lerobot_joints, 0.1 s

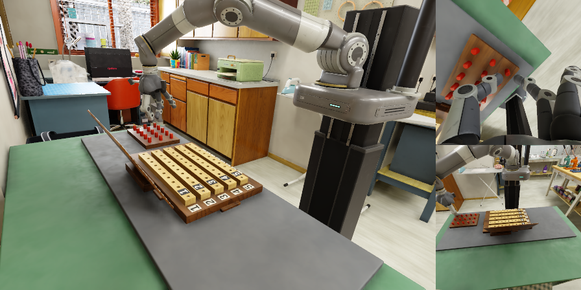R joints 12 70 -57 71 31 80 45, 555 -465 83, -6 -4 -100, -73 -68 7, 21, tips 0 -23 176, 30 116 164, 0 21 178, -30 124 157. Torso joints 845. Camera 817 528 362, -47 -80 -37, -87 49 6
{"j1.pos": 12.2, "j2.pos": 69.8, "j3.pos": -57.2, "j4.pos": 70.8, "j5.pos": 31.2, "j6.pos": 79.6, "j7.pos": 45.3, "grip.pos": 14, "thumb_x.pos": 0.0, "thumb_y.pos": -23.5, "thumb_z.pos": 175.9, "index_x.pos": 30.3, "index_y.pos": 115.9, "index_z.pos": 164.4, "middle_x.pos": 0.0, "middle_y.pos": 21.3, "middle_z.pos": 178.3, "ring_x.pos": -30.3, "ring_y.pos": 124.4, "ring_z.pos": 156.9, "t1.pos": 845.0}

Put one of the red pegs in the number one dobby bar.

{"j1.pos": 12.3, "j2.pos": 71.2, "j3.pos": -56.4, "j4.pos": 71.1, "j5.pos": 33.1, "j6.pos": 77.1, "j7.pos": 45.7, "grip.pos": 14, "thumb_x.pos": 0.0, "thumb_y.pos": -23.5, "thumb_z.pos": 176.1, "index_x.pos": 30.3, "index_y.pos": 121.0, "index_z.pos": 159.8, "middle_x.pos": 0.0, "middle_y.pos": 22.0, "middle_z.pos": 178.4, "ring_x.pos": -30.3, "ring_y.pos": 124.8, "ring_z.pos": 156.5, "t1.pos": 845.1}
